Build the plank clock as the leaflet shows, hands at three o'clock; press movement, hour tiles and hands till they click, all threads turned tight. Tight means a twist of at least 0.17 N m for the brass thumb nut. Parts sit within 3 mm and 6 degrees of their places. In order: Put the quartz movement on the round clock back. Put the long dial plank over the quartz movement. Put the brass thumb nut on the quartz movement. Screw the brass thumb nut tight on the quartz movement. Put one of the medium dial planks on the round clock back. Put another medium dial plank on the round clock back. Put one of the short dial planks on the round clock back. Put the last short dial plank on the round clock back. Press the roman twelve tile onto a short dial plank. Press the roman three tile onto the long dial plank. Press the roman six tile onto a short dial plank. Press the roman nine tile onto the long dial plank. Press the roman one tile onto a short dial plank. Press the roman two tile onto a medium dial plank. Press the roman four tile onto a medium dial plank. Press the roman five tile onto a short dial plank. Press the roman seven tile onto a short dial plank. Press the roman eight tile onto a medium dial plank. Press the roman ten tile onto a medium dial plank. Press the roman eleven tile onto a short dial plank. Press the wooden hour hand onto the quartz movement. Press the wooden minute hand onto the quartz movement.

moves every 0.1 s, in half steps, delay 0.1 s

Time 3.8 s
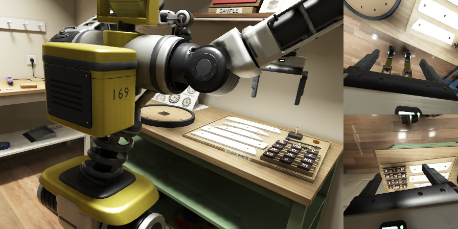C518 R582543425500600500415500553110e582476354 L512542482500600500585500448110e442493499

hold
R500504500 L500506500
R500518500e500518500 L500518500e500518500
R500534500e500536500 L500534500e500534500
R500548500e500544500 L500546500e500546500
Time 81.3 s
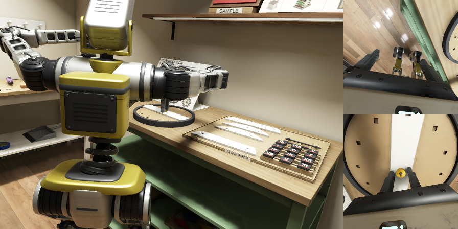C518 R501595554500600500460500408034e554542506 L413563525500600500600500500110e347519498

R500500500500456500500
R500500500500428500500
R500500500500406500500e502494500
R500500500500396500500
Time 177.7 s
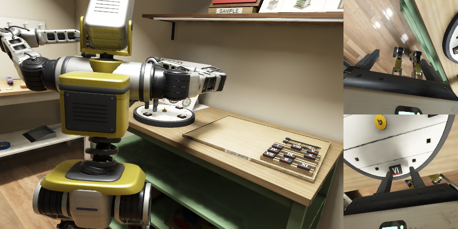C518 R488587529500600500573500431047e556543505 L413563525500600500600500500110e347519498

R596498448
R600502446
R600500446498498500500
R598500446
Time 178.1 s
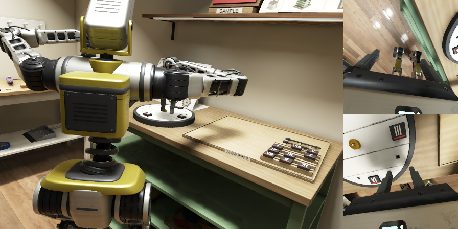C518 R509586517500600500574501432047e573543485 L413563525500600500600500500110e347519497

R598502446
R600500446500498498500
R598500446
R597500444498498500500
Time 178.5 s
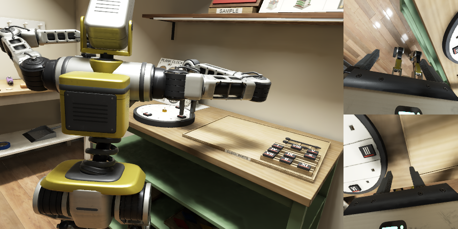C518 R531586506500600501574501433047e583541456 L413563525500600500600500500110e347519497

R597500442498498500500e502490366
R597500442e489498369
R596500439500498498500
R594500437
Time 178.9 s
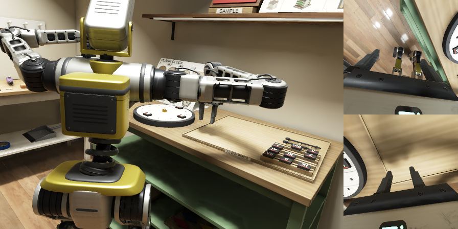C518 R551586493500600500575501434047e581539427 L413563525500600500600500500110e347519497

R592500435498498500500
R592500435498498500500e460502413
R590500434e459508420
R589500432500498498500
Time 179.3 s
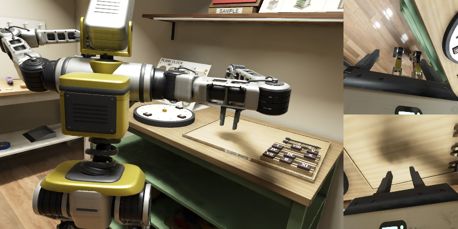C518 R574586477499600500576501435047e572539407 L413563525500600500600500500110e347519497

R587500430
R587498430
R587500430498498500500e472502466
R587500430e478504475
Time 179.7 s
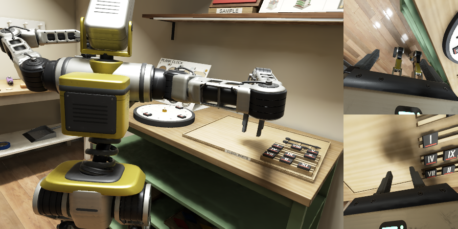C518 R590586464500600500577500436047e564539397 L413563525500600500600500500110e347519497

R587500432500498500500e485506483
R585498431500498498500
R575500439
R563502449498498498500
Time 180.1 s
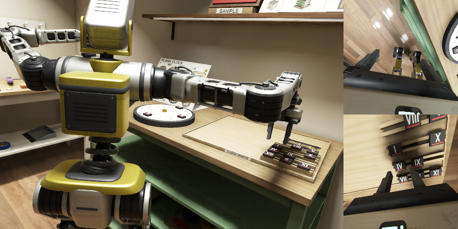C518 R610586448500600500577501437047e562539394 L413563525500600500600500500110e347519498

R545506466
R524514482
R509514494
hold
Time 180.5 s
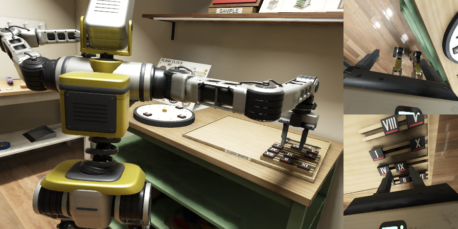C518 R614588445500600500578500437047e562539395 L413563525500600500600500500110e347519498

R500500500500500500500
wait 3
R500508500e500510500
R500518500
R500526502500498500500
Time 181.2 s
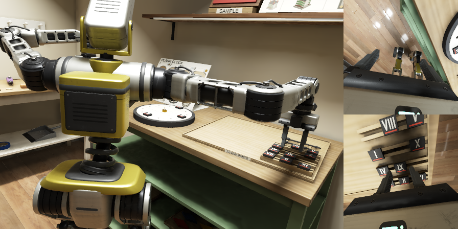C518 R614590445500600500578500437047e562540395 L413564525500600500600500500110e347519497

R500530502
R500526500
R500518500
R500508500
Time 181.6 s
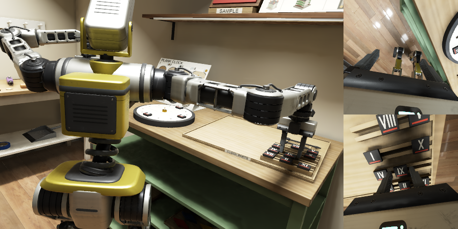C518 R614596445500600500578500438047e562541395 L413563525500600500600500500110e347519497

hold
hold
R500500500500500500460
R500500500500500500460
R500500500500500500460
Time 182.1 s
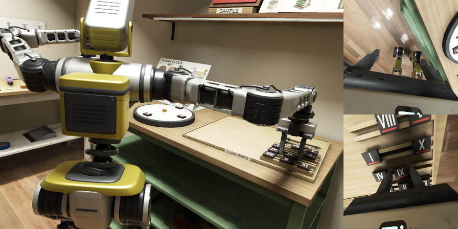C518 R614596445500600500578500438035e562541395 L413563525500600500600500500110e347519497

R500500500500500500490
R500500500500500500490
R500500500500500500490
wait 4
R500486500
R500468502
R490444508e502486502
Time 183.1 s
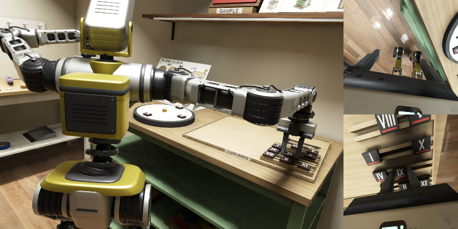C518 R614594445500600500578500438035e562540395 L413563525500600500600500500110e347519497

R480430520e502484502
R455444542e507488507
R434470564
R422490576500502500500
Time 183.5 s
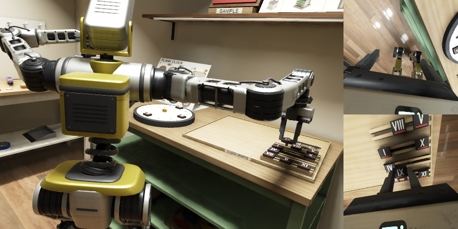C518 R607582451501600500578499438035e563538396 L413563525500600500600500500110e347519498

R419498578
R419500578502502502500e523502527
R419502578502502502500e530506536
R419502578e534504545
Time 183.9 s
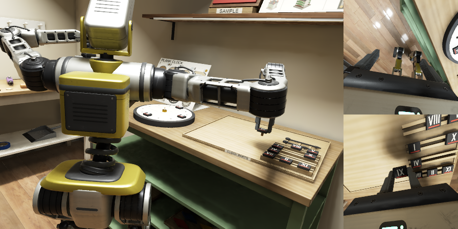C518 R590581468500600500578500437035e568537402 L413564525500600500600500500110e347519497

R419500578
R419500578500502502500
R421500578
R421502578
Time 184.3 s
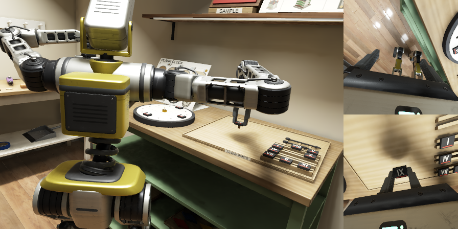C518 R573581485500600500577500436035e576537416 L413563525500600500600500500110e347519497

R419500578502502500500
R420500576
R420500576
R419500578500502500500
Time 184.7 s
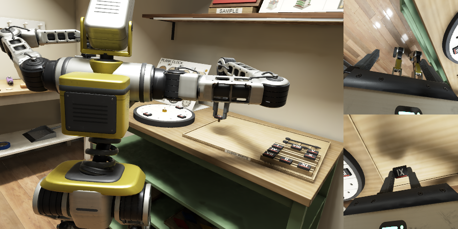C518 R553581503500600500576500435035e583538439 L413563525500600500600500500110e347519497

R421500578
R421500578
R419500578502502502500
R419500578e469508616
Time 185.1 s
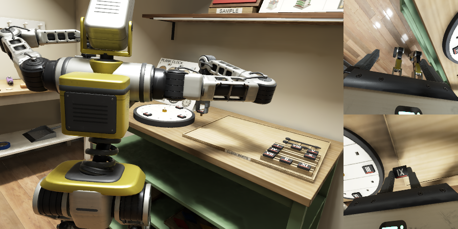C518 R538581518500600499576499435035e581543466 L413563525500600500600500500110e347519498

R419500578
R420500576502502500500
R420500576
R421500578
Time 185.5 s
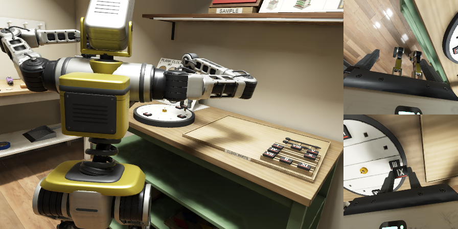C518 R519581537500600500574500433035e570544489 L413563525500600500600500500110e347519497

R421500578500502500500
R420502576
R419500578
R421500578
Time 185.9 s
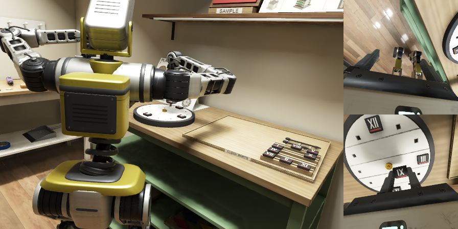C518 R503581551500600499574499433035e553543507 L413563525500600500600500500110e347519497

R421500578502502500500
R424502577
R429504572
R444518556
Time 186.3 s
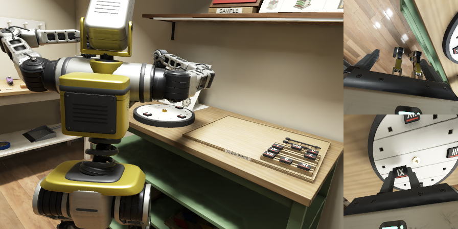C518 R484581569500600499573499432035e532541517 L413563525500600500600500500110e347519497

R462530539
R481532523502500500500
R496524509
R502514502
